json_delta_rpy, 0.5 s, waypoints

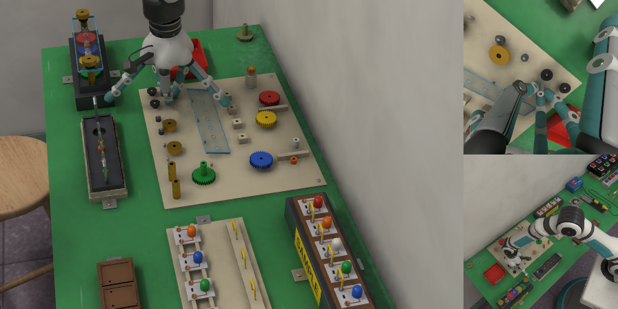R 599 139 17, 0 0 -100, 58 81 0, 8, tips 0 -13 148, 113 -37 129, 7 9 148, -7 9 148, -113 -36 129. Base. Camera 64 -922 904, 41 63 -66, 85 -53 1

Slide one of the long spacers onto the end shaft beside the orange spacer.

{"arm": {"position": {"x": -0.1, "y": 0.4, "z": 5.6}, "grip": 0.00, "thumb": {"thumb_x": 0.0, "thumb_y": 5.1, "thumb_z": -3.1}, "index": {"index_x": -5.6, "index_y": 1.6, "index_z": 5.6}, "middle": {"middle_x": -2.3, "middle_y": -2.2, "middle_z": -1.9}, "ring": {"ring_x": 2.9, "ring_y": -4.9, "ring_z": -4.0}, "little": {"little_x": 8.1, "little_y": 2.2, "little_z": 6.6}}}
